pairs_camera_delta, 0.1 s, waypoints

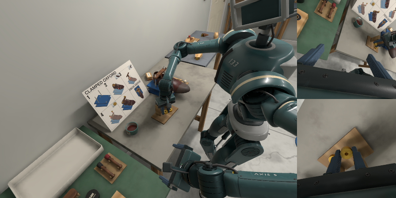R 107 79 996, 8 74 67, -92 31 -23, 28. L 77 229 572, -37 14 92, 45 -84 30, 110. Base. Camera 1634, -9 -74 -66

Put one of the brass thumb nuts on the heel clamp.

R: position x=-4 y=-32 z=-25 rotation rx=+0.1 ry=+0.2 rz=-0.3 grip=-28 | L: position x=+0 y=+0 z=+0 | base forward=+0 left=+0 turn_left=+0.0
